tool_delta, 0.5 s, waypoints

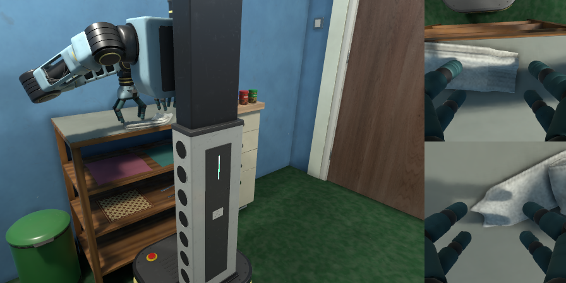R -219 300 1297, 0 100 0, -47 0 -89, 56, tips 19 -36 131, 19 36 131, -19 36 131, -19 -36 131. L -336 300 1085, 2 100 2, -82 3 -56, 68, tips 19 42 131, 19 -42 131, -19 -42 131, -19 42 131. Base. Camera 1147, 0 35 94, 100 -1 0

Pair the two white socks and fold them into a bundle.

R500500529500500500483t500510500i500491500m500491500r500509500 L496504529500500500482t500490500i500509500m500509500r500491500 B500500500
